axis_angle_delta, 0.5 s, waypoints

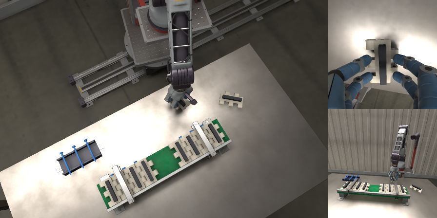R 724 -61 39, 0 1 -100, 46 -89 -1, 38, tips 18 -26 147, 18 27 147, -18 27 147, -18 -27 147. Base. Camera 1058 -213 1091, -28 7 -96, 26 96 0

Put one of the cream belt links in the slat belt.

position: 0.0 0.0 -0.5; rotation: -0.70 -0.71 -0.07 1.0; gripper: 0.7; thumb: 0.0 1.6 -0.4; index: 0.0 -2.3 -0.7; middle: 0.0 -2.3 -0.7; ring: 0.0 2.3 -0.7
base: 0.0 0.1 0.0
